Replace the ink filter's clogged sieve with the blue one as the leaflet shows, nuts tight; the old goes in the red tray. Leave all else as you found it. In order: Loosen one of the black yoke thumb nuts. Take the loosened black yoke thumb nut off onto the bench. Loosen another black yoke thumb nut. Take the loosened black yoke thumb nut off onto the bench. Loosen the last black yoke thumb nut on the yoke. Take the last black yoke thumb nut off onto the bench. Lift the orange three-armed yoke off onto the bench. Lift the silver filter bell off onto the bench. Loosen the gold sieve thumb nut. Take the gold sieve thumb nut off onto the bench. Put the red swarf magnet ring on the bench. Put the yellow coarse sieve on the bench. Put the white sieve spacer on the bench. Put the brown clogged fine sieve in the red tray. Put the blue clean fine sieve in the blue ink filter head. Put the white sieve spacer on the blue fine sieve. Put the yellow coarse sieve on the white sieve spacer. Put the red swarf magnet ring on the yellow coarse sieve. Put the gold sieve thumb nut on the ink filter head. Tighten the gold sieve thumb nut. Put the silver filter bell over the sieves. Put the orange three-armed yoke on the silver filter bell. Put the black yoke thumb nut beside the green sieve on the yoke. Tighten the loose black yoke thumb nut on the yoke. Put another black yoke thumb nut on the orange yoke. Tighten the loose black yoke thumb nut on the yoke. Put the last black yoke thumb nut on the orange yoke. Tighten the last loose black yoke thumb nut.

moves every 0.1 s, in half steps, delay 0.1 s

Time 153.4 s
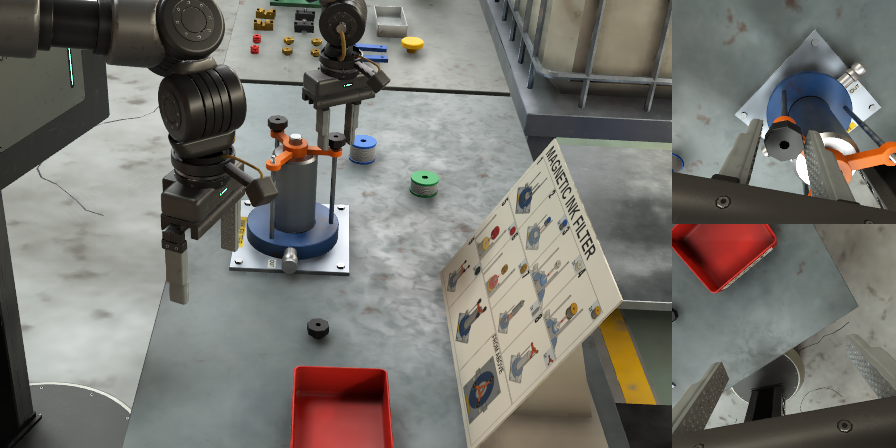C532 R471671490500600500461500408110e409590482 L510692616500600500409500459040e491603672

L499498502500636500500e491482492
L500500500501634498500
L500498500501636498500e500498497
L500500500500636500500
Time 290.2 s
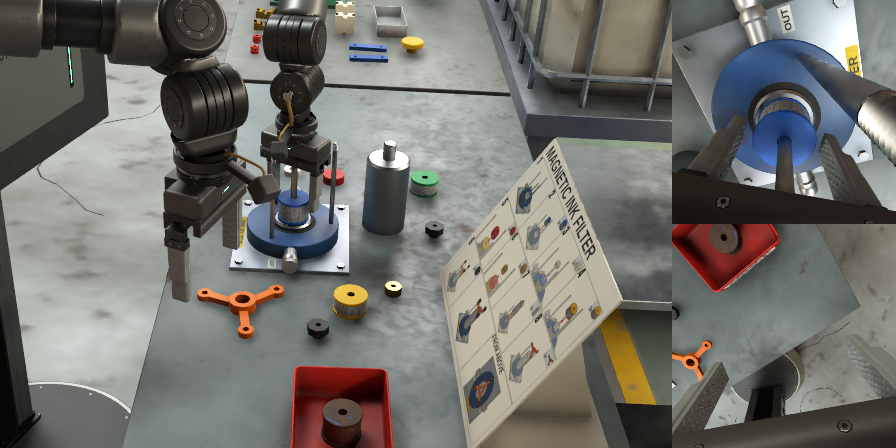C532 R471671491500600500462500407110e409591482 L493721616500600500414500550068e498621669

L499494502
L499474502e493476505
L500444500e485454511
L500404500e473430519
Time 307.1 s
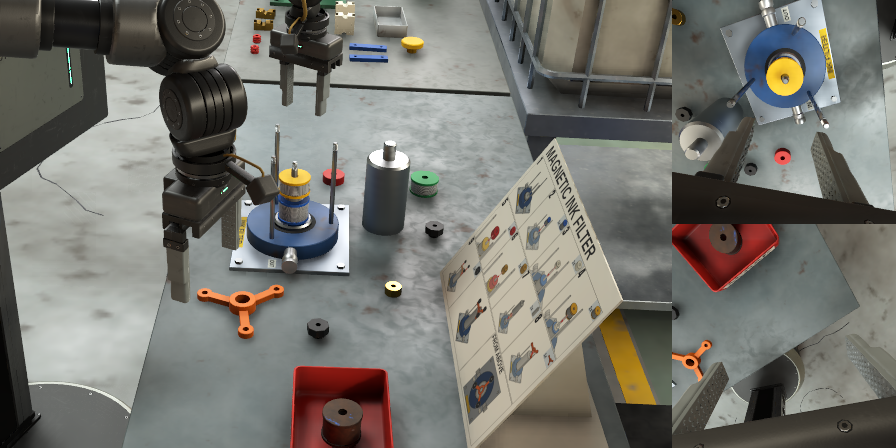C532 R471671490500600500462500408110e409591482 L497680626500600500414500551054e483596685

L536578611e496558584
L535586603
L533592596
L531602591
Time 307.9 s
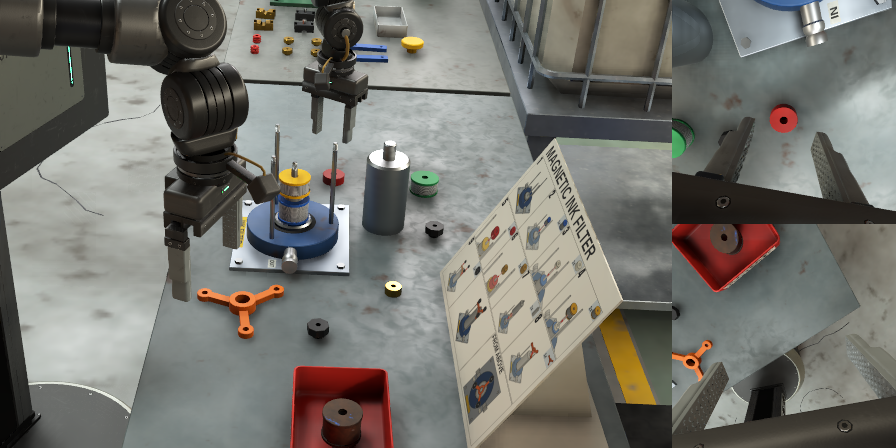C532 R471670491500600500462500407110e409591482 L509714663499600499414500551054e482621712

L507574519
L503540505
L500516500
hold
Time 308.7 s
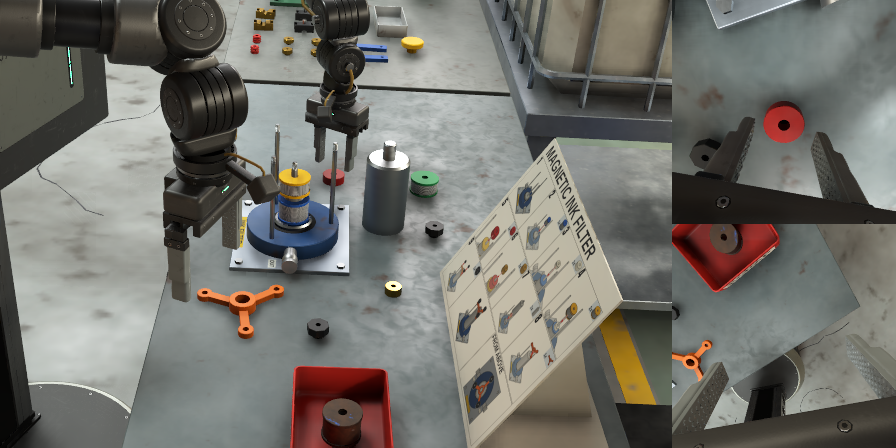C532 R471670491500600500462500407110e409591482 L511729668500600500414500550054e483633715

L500544500e506536500
L500540500e505532497
L500524500e504520495
L498510499500500500460e500510503
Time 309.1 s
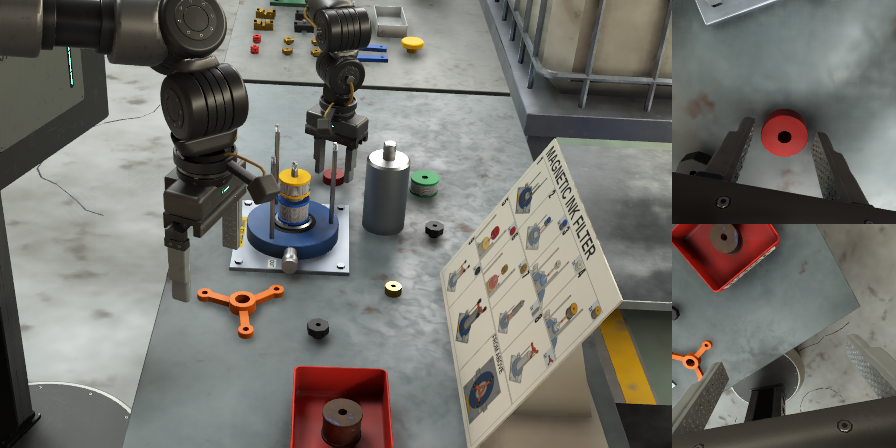C532 R471671491500600500462500407110e409591482 L511736668500600500414500550054e484639715

L500500500500500500460
L500498500500500500460
L500500500500500500460
L500496500500500500490
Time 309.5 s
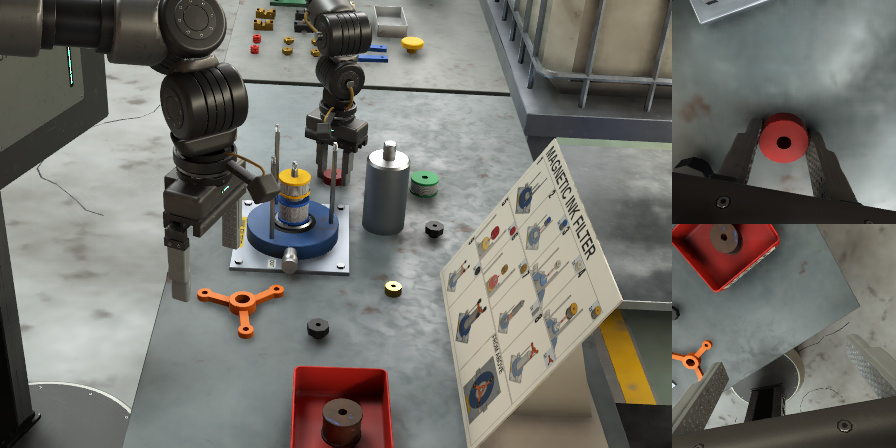C532 R471670491500600500462500407110e409591482 L511738668500600500414500550041e484640715

L498476499500500500490
L498448496500500500490
L496412489
L492386479
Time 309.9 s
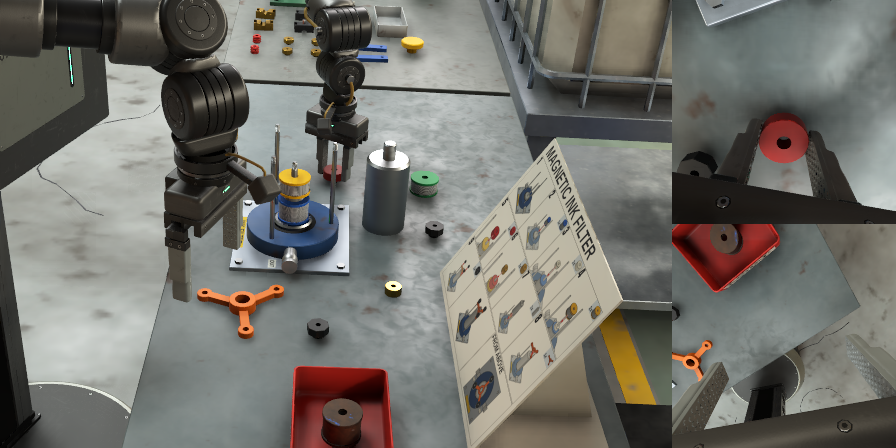C532 R471671491500600500462500407110e409591482 L511734668500600500414500551041e483638715

L488372463e496420483
L483372450e498400469
L479376436e500394455
L474380427e497396446
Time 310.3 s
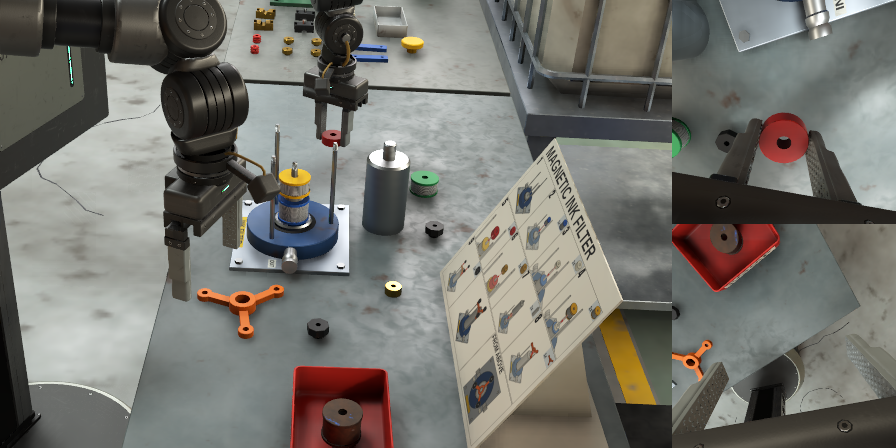C532 R471670491500600500462500408110e409591482 L509711662500600500414500551041e482625713

L471388418e496398435
L469396411e495408429
L464404402500500500500e492406418
L463414393e490412411
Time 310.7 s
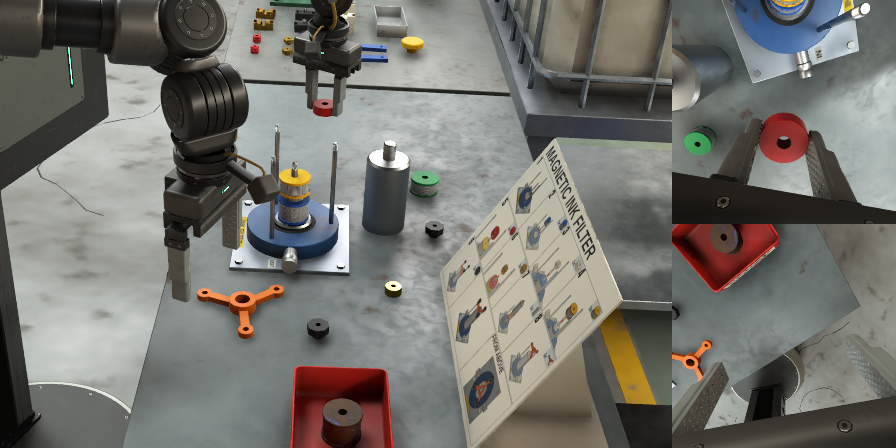C532 R471670491500600500462500408110e409591483 L504690647500600500414500550041e481606702

L460430385e494426404
L461452383e502450403
L464492399e513478413
L472532422
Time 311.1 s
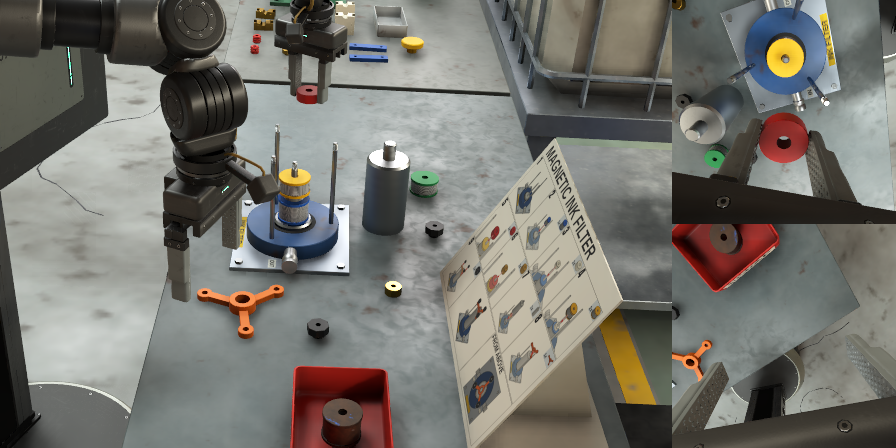C532 R471670491500600500462500407110e409591482 L497676627501600500414500550041e480592685

L484580457
L495606482
L500606497
L500580503
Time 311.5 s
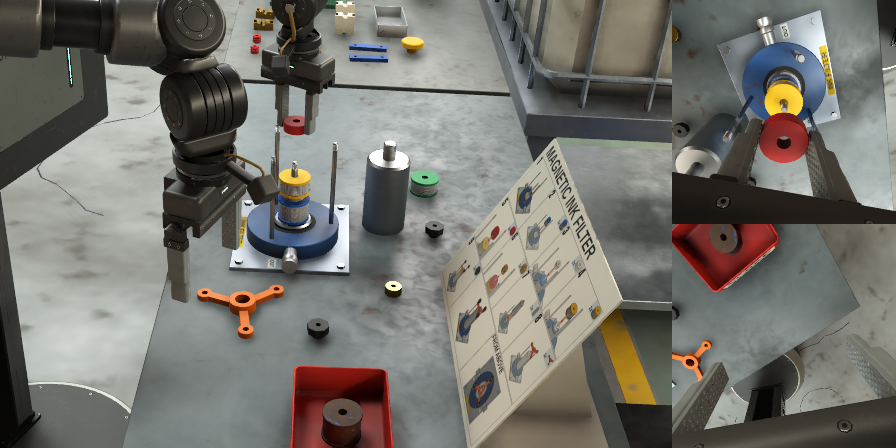C532 R471671491500600500462500407110e409591482 L493688616500600500414500551041e487597674

L499544502
hold
hold
hold
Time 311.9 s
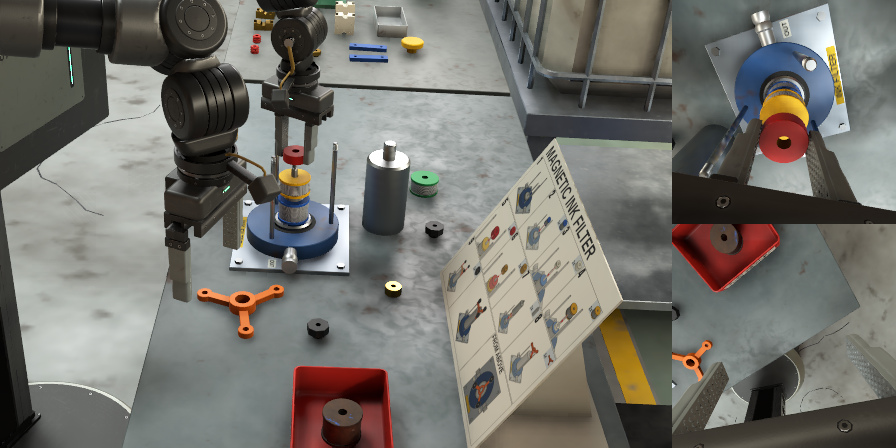C532 R471671491500600500462500407110e409591482 L493699616500600500414500551041e491604672

hold
L502514501
L500528500
L500540500
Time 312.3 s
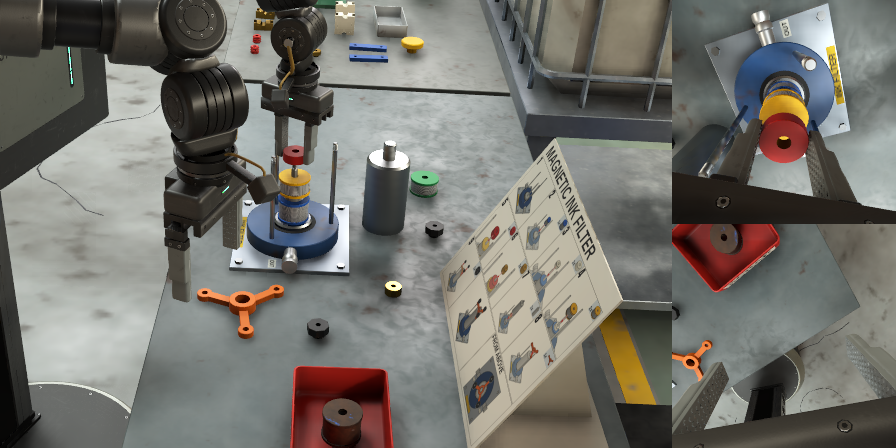C532 R471671491500600500462500407110e409591482 L493699616500600500414500550041e491605672

L500540500
L500528500
hold
hold
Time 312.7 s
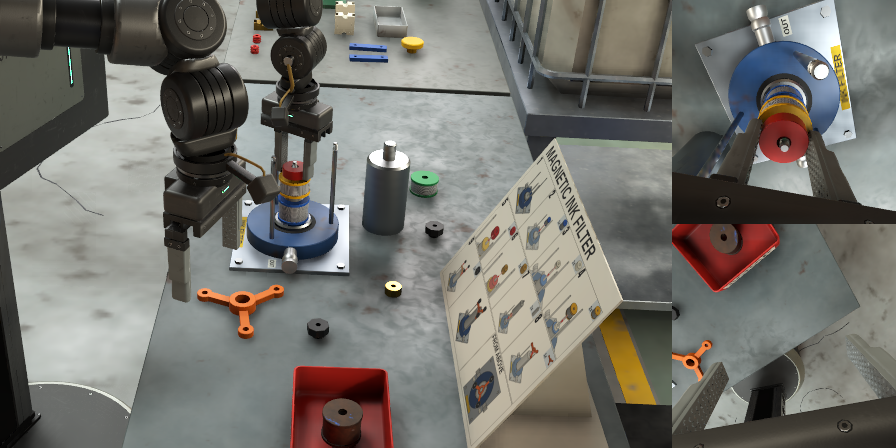C532 R471671491500600500462500407110e409591482 L493706616500600500414500550041e494610671

L500500500500500500513
hold
hold
hold
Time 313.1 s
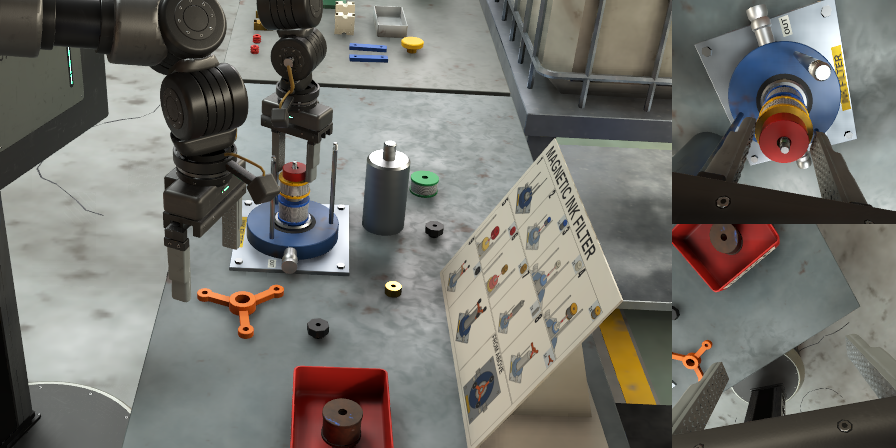C532 R471671491500600500462500407110e409591482 L493707616500600500414500550054e494610671

L500496500
L500474500
L500442500
L498402499
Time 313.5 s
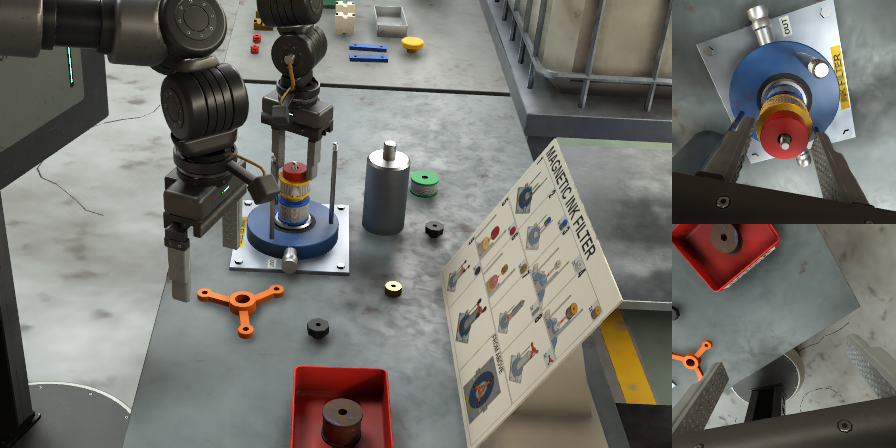C532 R471671491500600500462500407110e409591482 L494704616500600500414500550054e493609671

L503378497500500500484
L521380479500498500500e460430494
L544408459e474448463
L575456433e495478424
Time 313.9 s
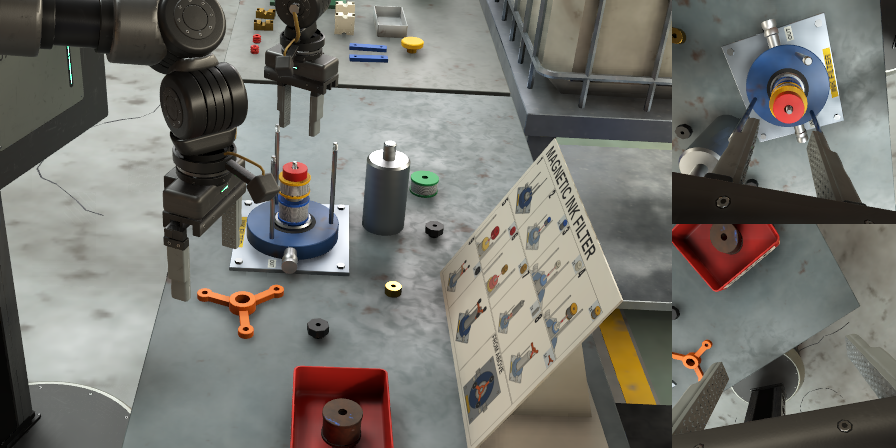C532 R471670491500600500462500407110e409591482 L496682614500600500413500550039e487597674

L595502413500498500500e513510397
L603544407e524538382
L600566410500496500500e526556379
L594586417e525572381
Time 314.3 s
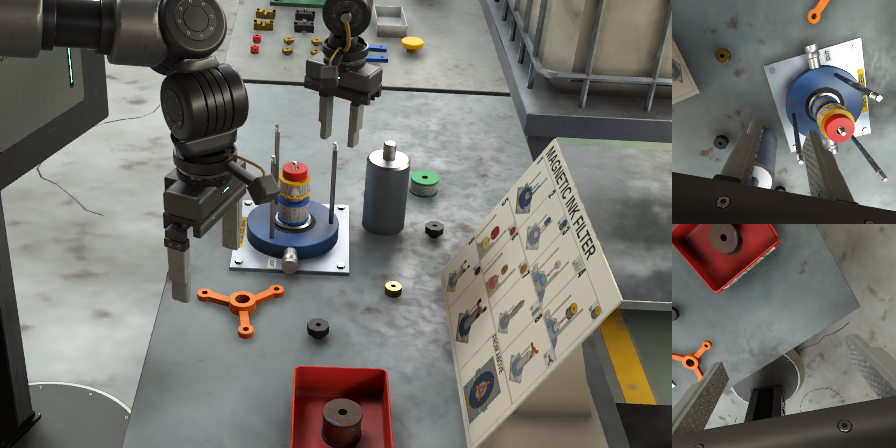C532 R471671491500600500462500408110e409591482 L513683598499600500413499549038e488597657

L584598425
L575614433500498497500
L567624442
L552636456500496497500e512624423
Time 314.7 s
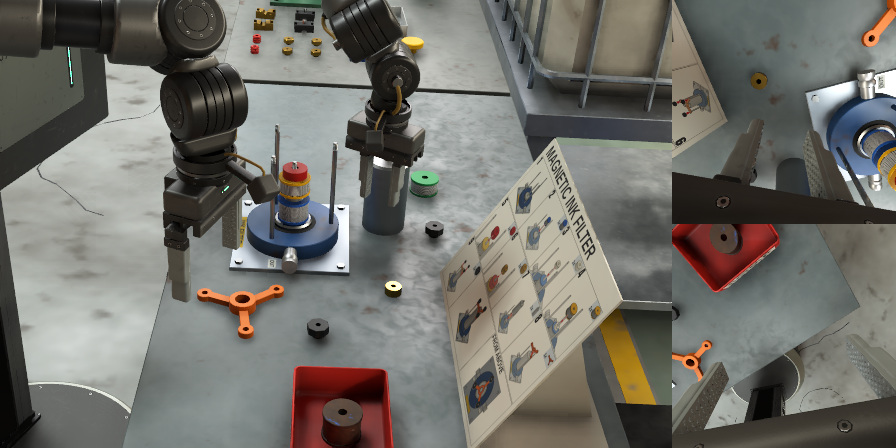C532 R471671491500600500462500407110e409591482 L529702584499600500412499547038e492612634

L538638466e507628437
L521620482e506610463
L511592491
L504552498500498497500
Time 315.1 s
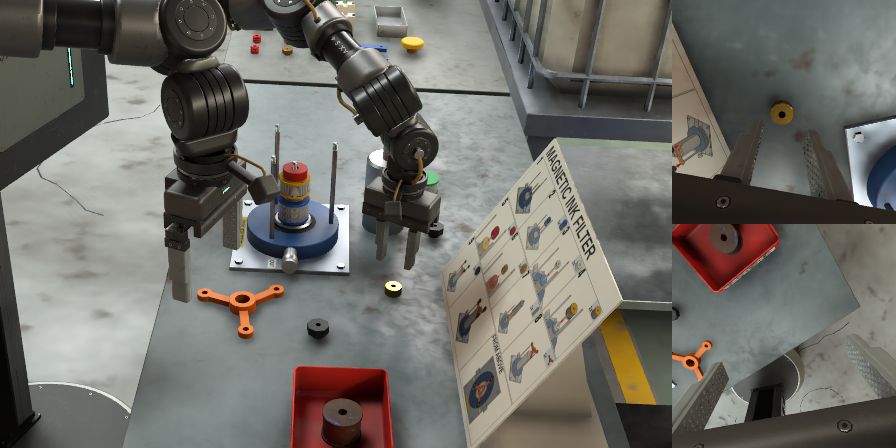C532 R471671491500600500462500407110e409591482 L536725578499600500411499546038e493635621

hold
hold
hold
hold
